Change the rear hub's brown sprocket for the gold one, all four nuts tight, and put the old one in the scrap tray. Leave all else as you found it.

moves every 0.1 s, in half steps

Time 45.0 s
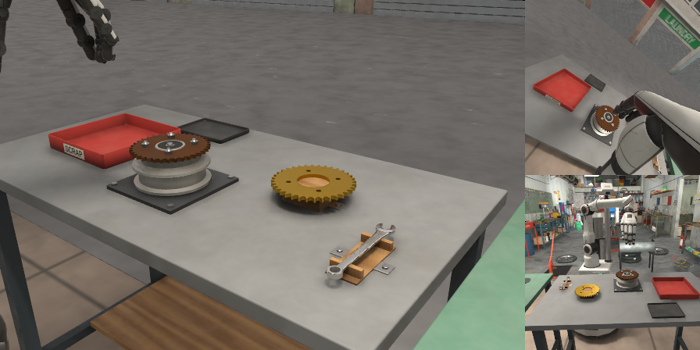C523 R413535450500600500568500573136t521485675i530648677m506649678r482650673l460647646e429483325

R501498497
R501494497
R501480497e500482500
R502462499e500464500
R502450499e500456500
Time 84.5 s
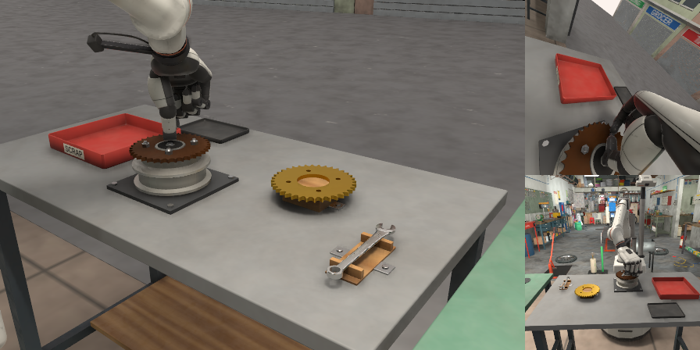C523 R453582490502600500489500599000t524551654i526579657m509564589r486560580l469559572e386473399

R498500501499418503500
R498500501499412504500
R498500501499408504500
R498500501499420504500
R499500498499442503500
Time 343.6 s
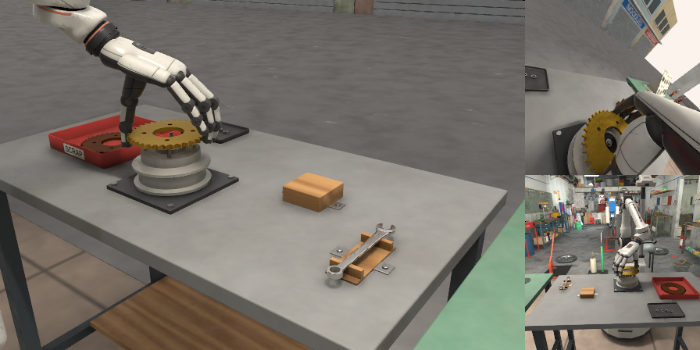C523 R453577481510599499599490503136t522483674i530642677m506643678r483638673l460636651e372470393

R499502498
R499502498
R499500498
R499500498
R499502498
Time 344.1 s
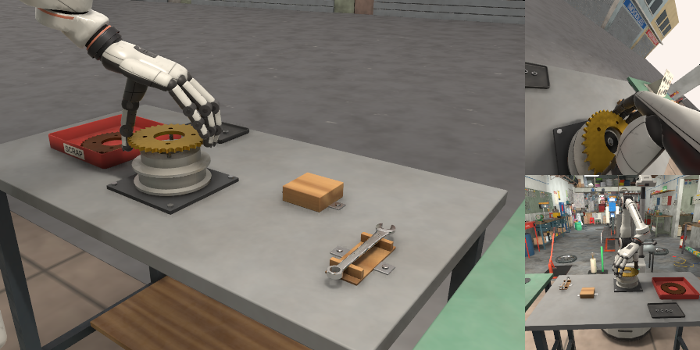C523 R453578481510599497599490504136t522483674i530642677m506643678r483638673l460636651e373470394

R499502498
R499500498
R499500498
hold
hold
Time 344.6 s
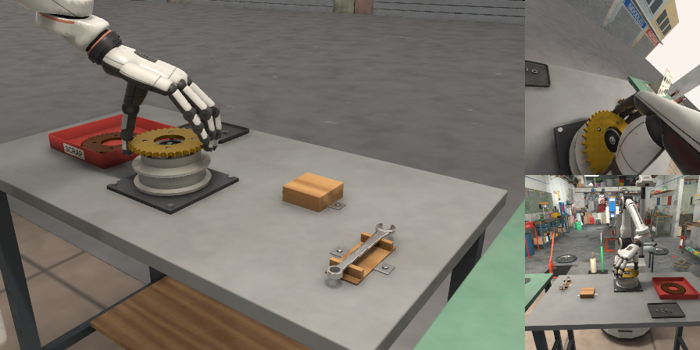C523 R453580481510599497599490504136t522483674i530642677m506643678r483638673l460636651e373471395

hold
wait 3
R499498498
R499502498
R499506498
R499504498
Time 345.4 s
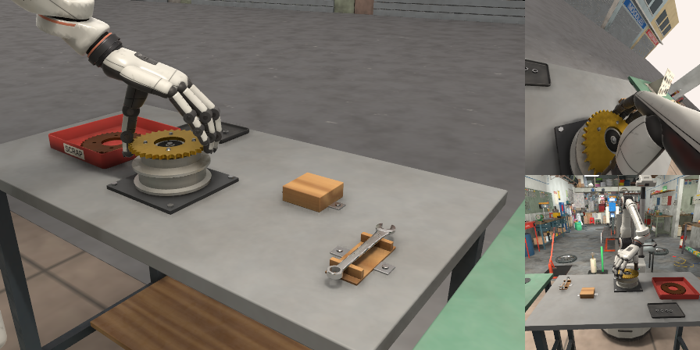C523 R453582481510599498599490504136t522483674i530642677m506643678r483638673l460636651e374471395

R499502496
R499500496
R499500498
R499498498
hold
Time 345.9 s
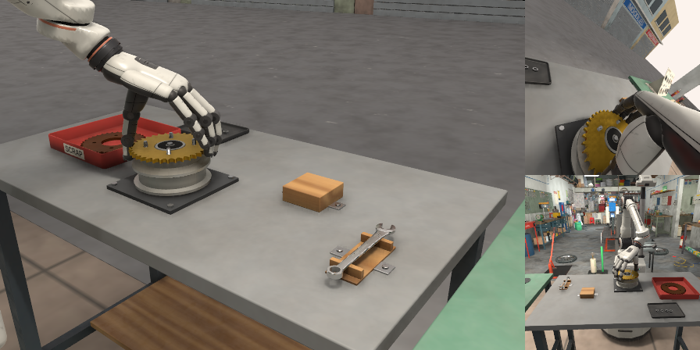C523 R453583481510599498599490504136t522483674i530642677m506643678r483638673l460636651e374471396

hold
R499500498t498508501i499489502m501493500r501498500
Rt500499500i500499500m500499500r500499500
R499498498500500500500t500499499i500501500m500501500r500501500l500501500
Rt500498499i500501500m500501500r500502500
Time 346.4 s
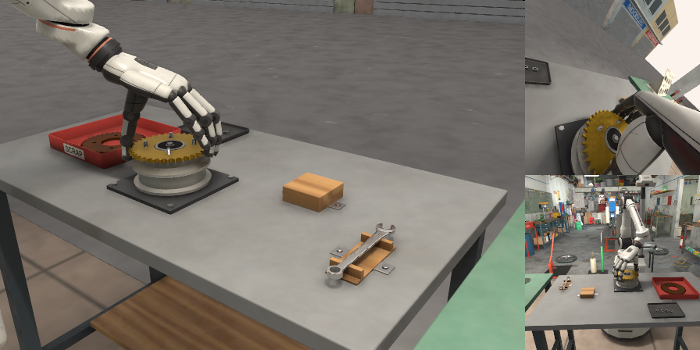C523 R453583481510599498599490504136t522480673i530645677m506644678r482639673l460637651e374471396

Rt500499499i500500501m500502500r500503500
Rt500498498i500498501m500503500r500503500l500503499
Rt500492495i500511496m500511496r500513498l500507497
Rt504487492i499517492m500514493r500515495l500511494
Rt500487493i499522488m500513493r500519491l501511494
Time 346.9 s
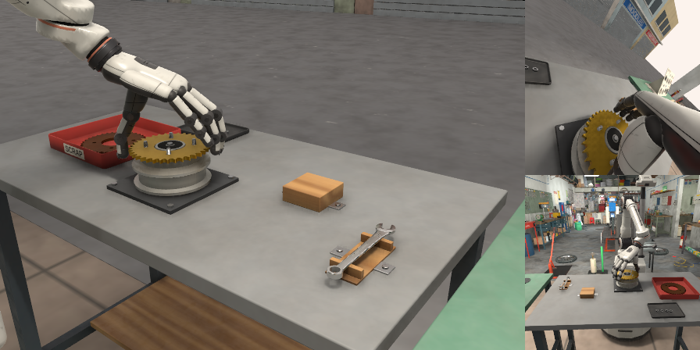C523 R453583481510599498599490504136t524470666i530658672m506657673r482654670l460646646e374471396

R501500497t500493496i500511493m500510494r500514492l500514490
Rt497500499i500503497l501510493
Rt498504502
R499492498l500505496
R499482498t500501501l499506495
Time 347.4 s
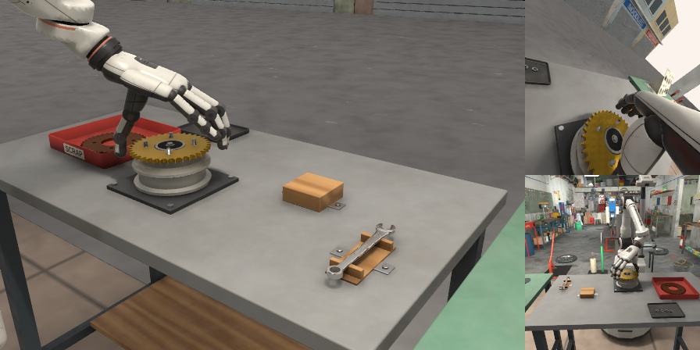C523 R453582481510599498599490504136t521469666i530664667m506664668r482665663l462656639e374471396

R499468498
R501456496l499505496
R500450489l499504497
R500448481
R501454478
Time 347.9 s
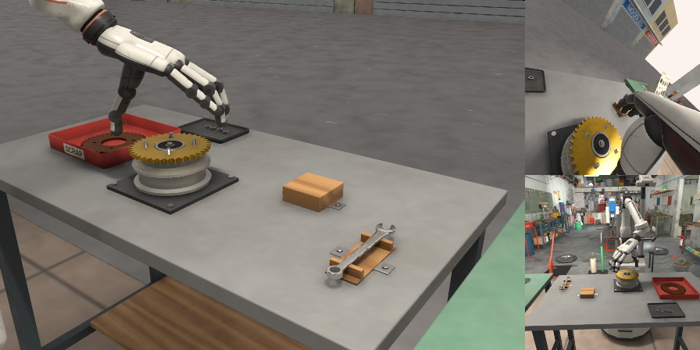C523 R453570478510599498599490504136t521469666i530664667m506665668r482665663l460662635e370470389

R501466478
R501480485
hold
hold
hold
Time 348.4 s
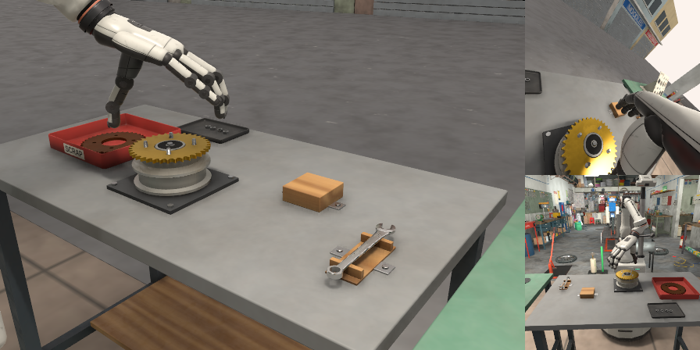C523 R454567476510599498599490504136t521469666i530664667m506665668r482665663l460662635e368470385

hold
R499498498
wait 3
Ri500499501m500499500
Rt500503503i497496504m500476503r500488503l500498502
Rt500509506i494490507m500427487r500441501l501471515
Rt504514509i493486508m502407455r502401466l506421509
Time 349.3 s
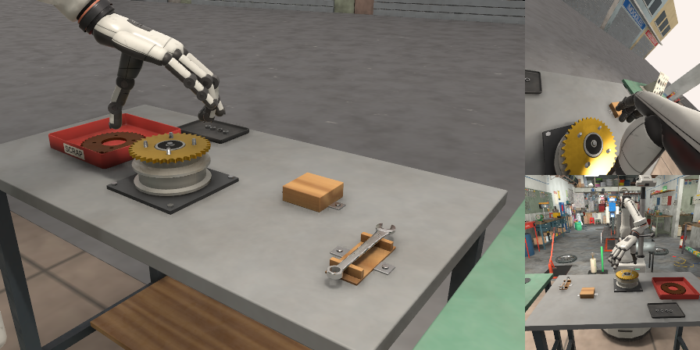C523 R454567475510599498599490504136t521474670i525659672m505612665r482626667l461644646e368470385

Rt503514507i495487505m503429438r503413438l510400470
Rt500509504m503470458r503454435l507429438
Rt497503501i499498501m501494484r502489463l505472446
Rm500498492r501498487l501497476
Rl501500496
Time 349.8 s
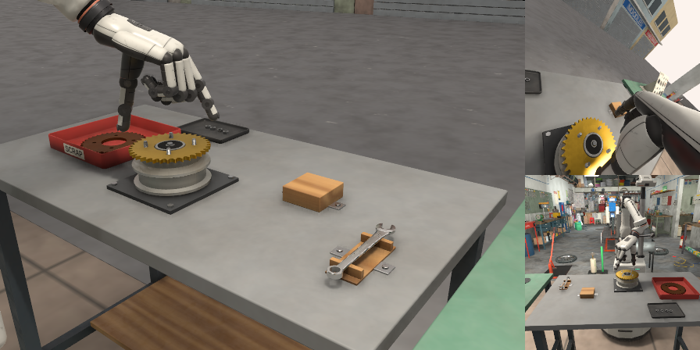C523 R454567476510599498599490504100t522484675i522649676m509563611r486557596l470555590e368470385

Rm500499495r500500498l501500497
hold
R504500511500498500500t500505502i500494502l500501496
R510502535t500511501i500489502l500501497
R517504551501498502500t500513501i500489501
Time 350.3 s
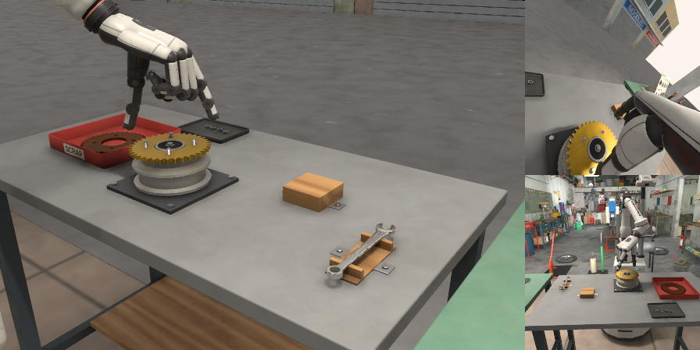C523 R455567481510599497599490505089t521490676i522640678m509562606r486557594l470556585e370470388

R519504559503496501500t500512501i500490500
R520504561503496501500i500489500
R517504560503496501500i500487500
R518504562t500501498i500488500
R517502560502496499500t500507499i500488500
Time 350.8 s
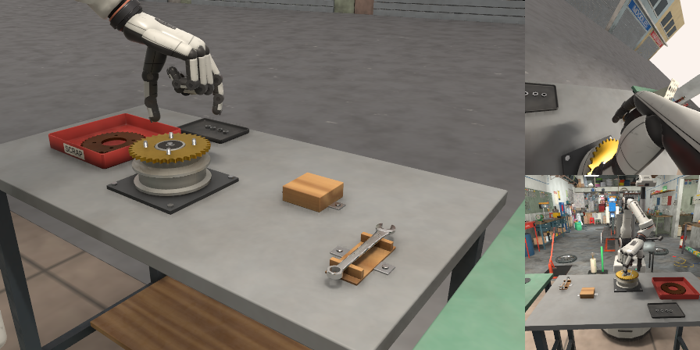C523 R460569496509600498599492507070t521501677i522623678m509562606r486557594l470556585e377472403

R517504560502496499500t500509499i500488496
R519502559504496501500t500510500i500488491
R519504559504496501500t500511500i501488483
R519502559503496501500t500511499i502489483
R517502560503496501500t500510495i502490488
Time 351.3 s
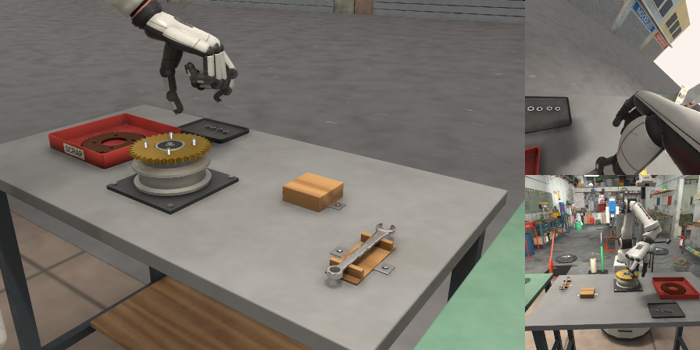C523 R465570515507600499599493511041t522519676i524601659m509562606r486557594l470556585e384477416

R517502560t500510489i501490495
R519502559504496499500t501511481i500494499
R519502559t501510483i500495500
R519504557503496501500t502510489i501495500
R517504558503496501500t501509496
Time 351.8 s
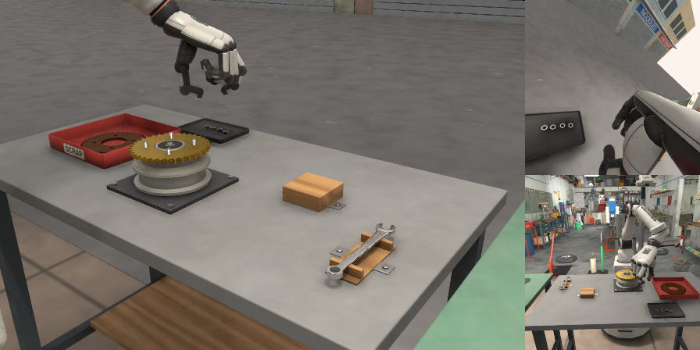C523 R470572532506600500599494514020t524535655i525591657m509562605r486557594l470556585e390485430

R519508557504496501500t501508499
R517512558504496501500t501506500i500499500
R517522551t501503500
R514534544502496499500t500502500
R509546531t500498499i500498499r500501499
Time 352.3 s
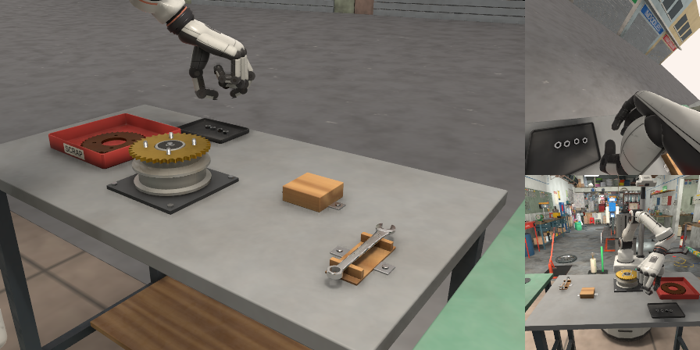C523 R474579546505600500598495517012t525543655i525590657m509562605r486557594l470556585e396496442

R505554513t500501499i500496499m500500498r500501497l500500498
R501552502t500500499i500499500m500501500r500500499l501500500
R501546496t500502500i500501500m500500501r500500501
R501526496t500501501
R501510496
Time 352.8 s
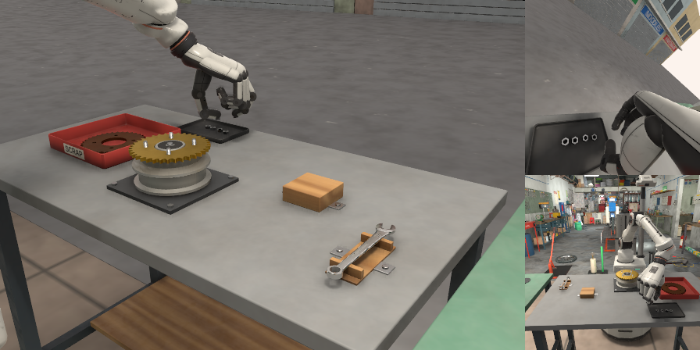C523 R475590548505600501598495517011t525543654i525590656m509561606r486557594l470556585e397500445

R499500498
hold
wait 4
R498514511500494500500
R494530525500488500500
R494540525500490500500
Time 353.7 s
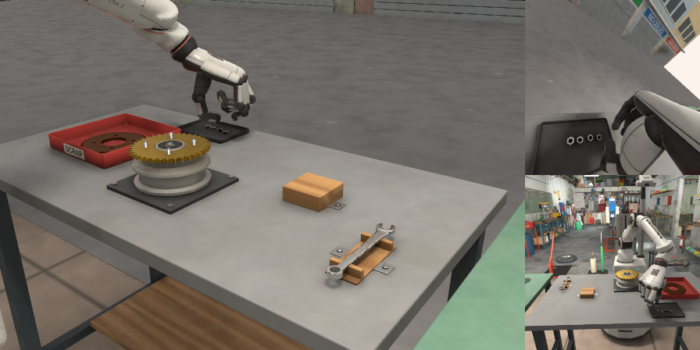C523 R474594551505600501597495522011t525544655i525590656m509561606r486557594l470556585e398502447

R495532517503494501500
R498526507503496501500
R500518500
R501514497
R501510497
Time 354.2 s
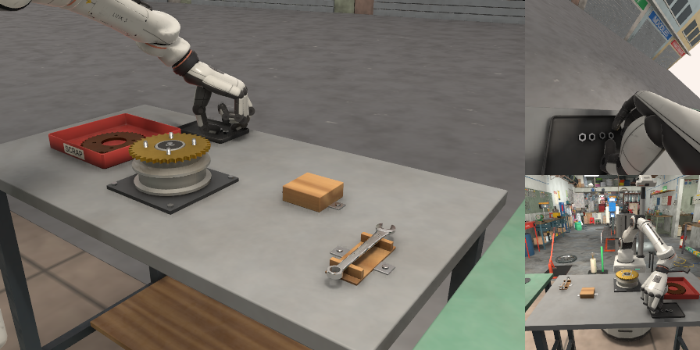C523 R473601553505600502597495525011t525544655i525590656m509561606r486557594l470556585e399505450

hold
hold
hold
Rt500505500i500495500
hold
hold
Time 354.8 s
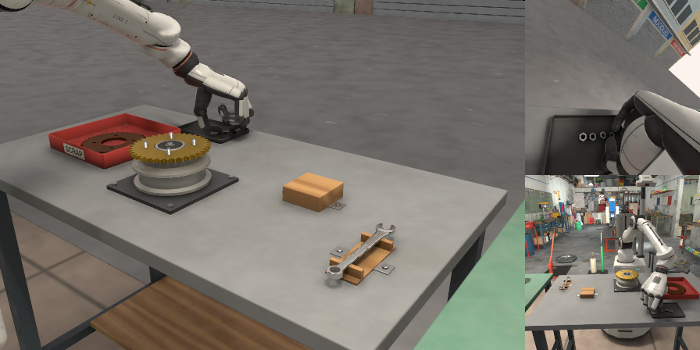C523 R473602553505600502597495525004t525548654i525586656m509561606r486557594l470556585e399505450

Rt500502500i501495500
R499498498
Rt499502500i500495500
Rt500503500i500495500
hold
Rt500499500i500500501
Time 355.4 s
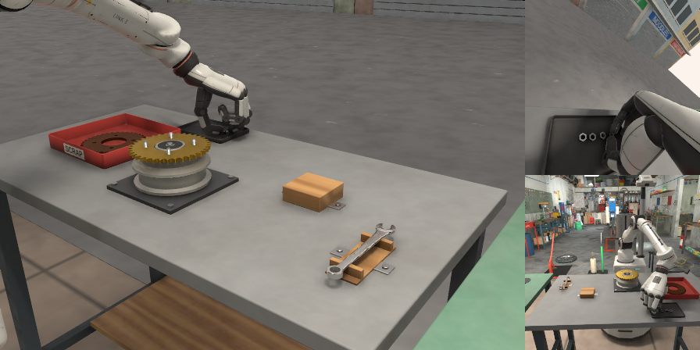C523 R473601553505600502597495525000t524551655i526580657m509561605r486557594l470556585e399505450

R499498496t500501499i500499499m500501499r500500499l500500499
Rt500502498i500497498m500500495r500500496l500500496
Rl501500496
Rt501503499m500500495r500500496l501501496
Rm500500495r500500496l501501496
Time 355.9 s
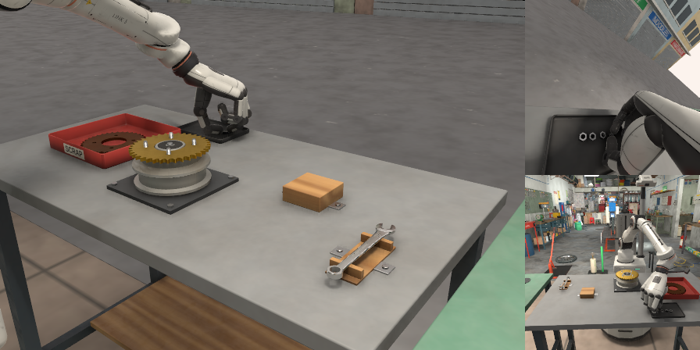C523 R473601553505600502597495525000t524551653i526579656m509562600r486557590l470556581e398505450

Rr500500496
R501496497i500497499m500500496r500501496l500501497
R501492497m500500496r500501496l500501497
R501486497
R499480496t500504499m500501497r499501497l500501497
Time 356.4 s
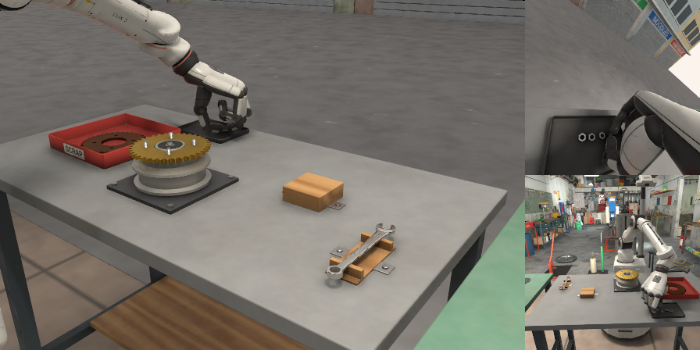C523 R473600553505600502597495525000t525551654i526579656m509562594r486558584l470558576e398505449

R498476494
R499474492
R497470486i501496499m500501499r500502499
R496466476
R494472477
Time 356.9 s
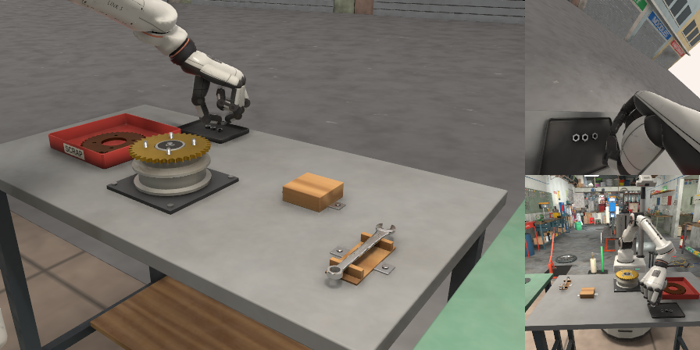C523 R473593550505600502597495525000t524551654i526579657m509563591r486560581l469559574e397500446

R497484486
hold
hold
hold
R496476482
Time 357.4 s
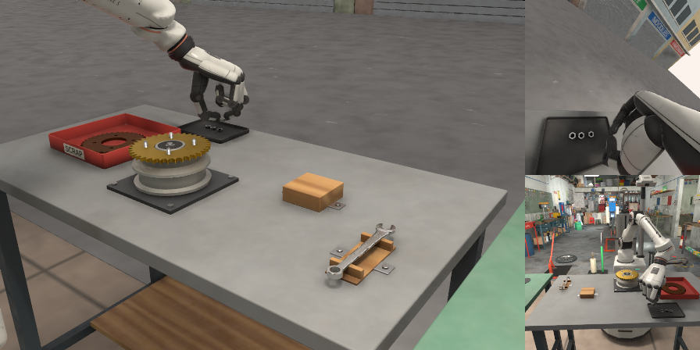C523 R472592549505600502597495525000t524551654i526579657m509564591r486560581l469559574e396498444

R490450465
R487426452500498500500
R483422440500492500500
R479432431500474500500
R478448427498454501500
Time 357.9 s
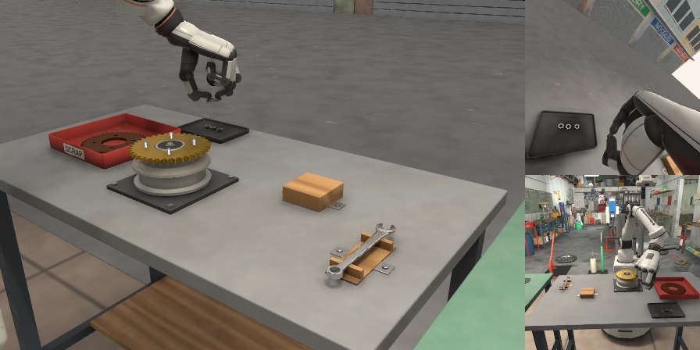C523 R468575536506600503594493534000t524551654i526579657m509564591r486560581l469559574e390484428

R481470435499446503500
R483486449499450503500
R488496462499456503500
R489498470501462502500
R492498473501468502500
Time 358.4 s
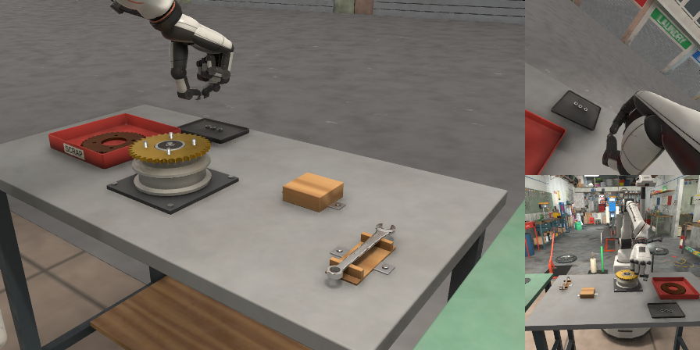C523 R464571523505600504570494571000t524551654i526579657m509564591r486560581l469559574e387476412

R493498475501472502500
R494498477501474502500
R494498477501474502500
R492498477501474502500
R492498477501472502500
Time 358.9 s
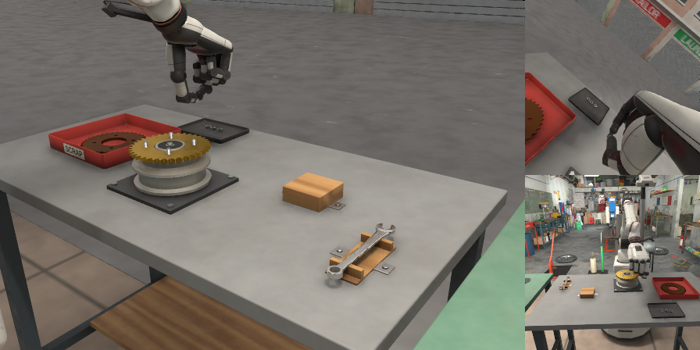C523 R462571517504600504550494586000t524551654i526579657m509564591r486560581l469559574e386474407

R494500477501472502500
R493500475501470504500
R490500472501466504500
R490498472501462502500
R488500468501460502500
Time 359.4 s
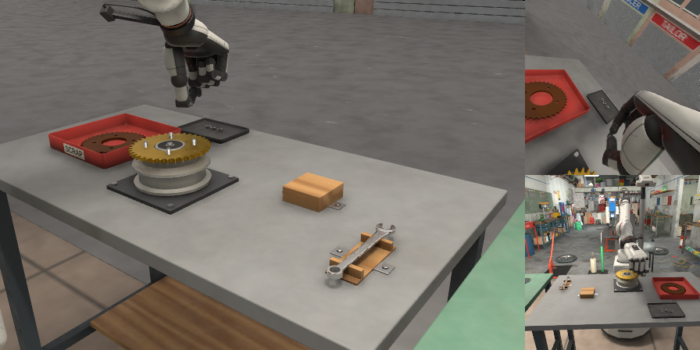C523 R459571510502600505521494598000t524551654i526579657m509564591r486560581l469559574e388474404

R489500464501456502500
R488500460501450502500
R486500456499444503500
R483502453497440503500
R482506451497436503500
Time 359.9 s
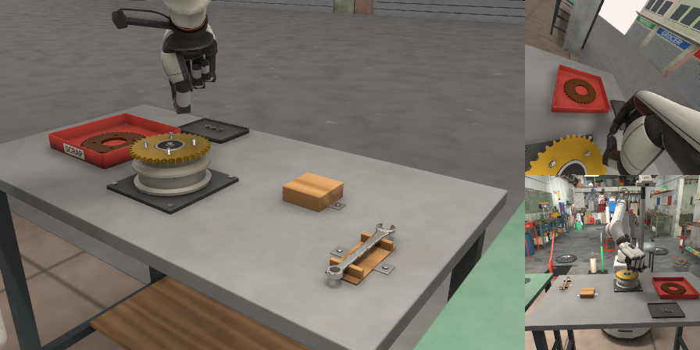C523 R456571501501600506478494597000t524551654i526579657m509564591r486560581l469559574e393475404

R486512454498442505500
R489516464498454505500
R491522476497470503500
R495528485497484503500
R498524494
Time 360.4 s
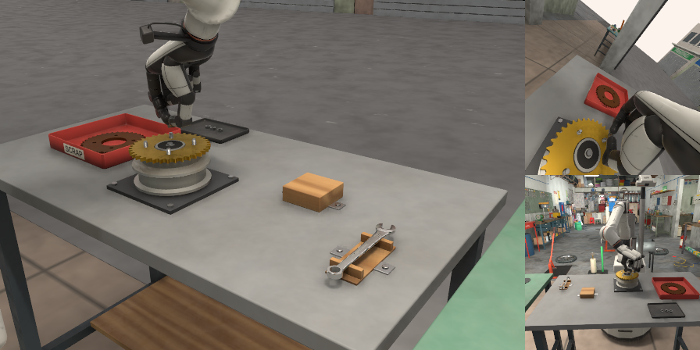C523 R453576492498600505440495580000t524551654i526579657m509564591r486560581l469559574e400479408

R499518498499498503500
R499512498
R499510496
hold
hold
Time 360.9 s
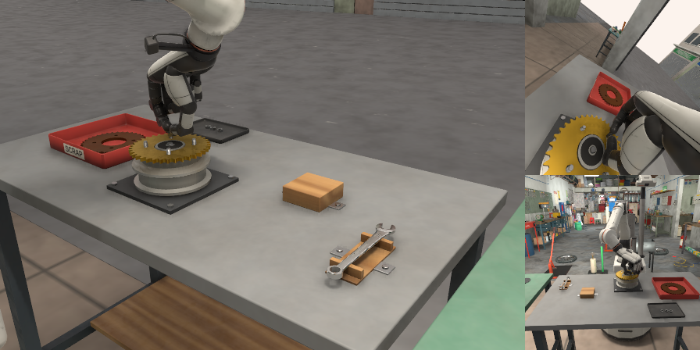C523 R453580491497600505439494579000t524551654i526579657m509564591r486560581l469559574e401480409

R499502498500520500500t501505499i500495498
R501502496499542498500m500500499r500501499
R500500494499564498500l500501499
R500500494499580498500m500500498r499501498
R500502494499582498500
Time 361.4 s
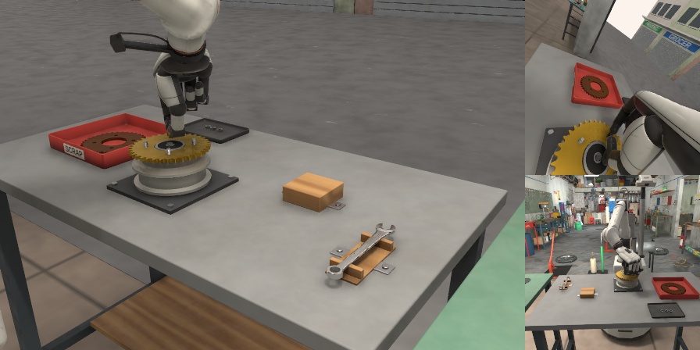C523 R453580491498600504479496598000t524551655i526578657m509564590r486561580l469559573e391474401

R498502494501574497500
R498502494501564497500
R498502494499556498500
R498502494499546498500
R497502497499538496500
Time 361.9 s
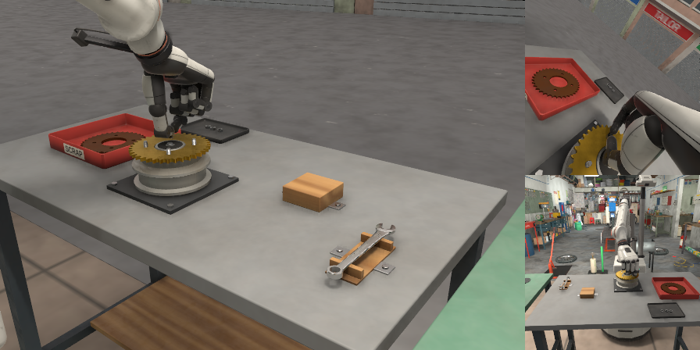C523 R453580490500600504537496593000t524551655i526579657m509564589r485561580l469560573e377471393

R497502497499534496500
R497502497499530498500
R499502496500526500500
R497502497500524500500
R497502497499524498500
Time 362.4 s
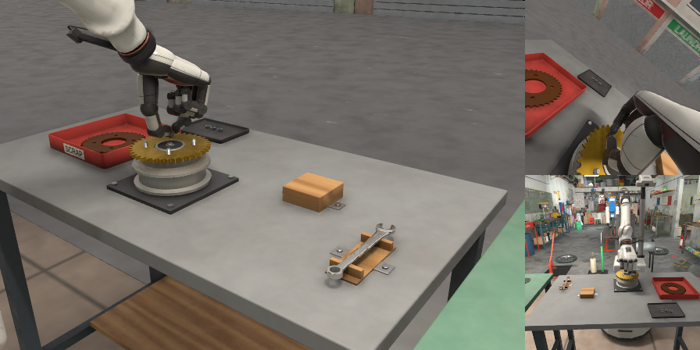C523 R453580490502600504561496579000t524551655i526579657m509564589r485561580l469560573e373470390

R497502497499522498500
R497502497498522501500
R497502499498524501500
R497502497498528501500
R497502497500530500500
